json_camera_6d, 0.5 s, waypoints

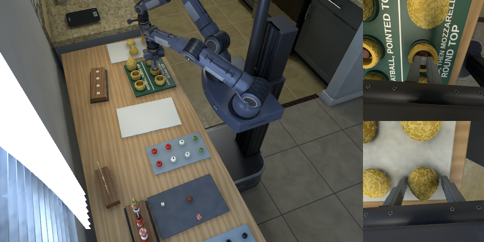R -236 -539 1926, 0 63 78, -36 -73 59, 66. L -153 -315 1698, 1 62 78, 94 -28 21, 12. Base. Camera 1191, 0 -63 -78
{"right": {"position": [-0.236, -0.539, 1.926], "rotation": [-0.934, 0.280, -0.223, -0.358, -0.725, 0.588], "gripper": 0.066}, "left": {"position": [-0.153, -0.315, 1.698], "rotation": [-0.352, -0.730, 0.586, 0.936, -0.278, 0.215], "gripper": 0.012}, "base": [0.000, 0.000, 0.000]}

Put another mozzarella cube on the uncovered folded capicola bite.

{"right": {"position": [-0.236, -0.537, 1.928], "rotation": [-0.930, 0.287, -0.228, -0.366, -0.725, 0.583], "gripper": 0.053}, "left": {"position": [-0.153, -0.314, 1.700], "rotation": [-0.364, -0.725, 0.585, 0.931, -0.288, 0.223], "gripper": 0.033}, "base": [0.000, 0.000, 0.000]}
